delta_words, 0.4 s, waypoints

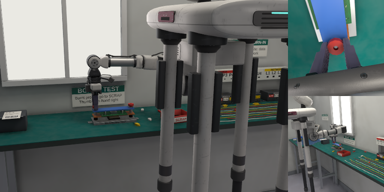R -242 433 1572, 0 100 0, 33 0 -94, 27. Base. Camera 520, 0 23 97, 100 -1 0

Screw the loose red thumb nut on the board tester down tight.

R right 1 near 1 cw 55 close 27 B500500500
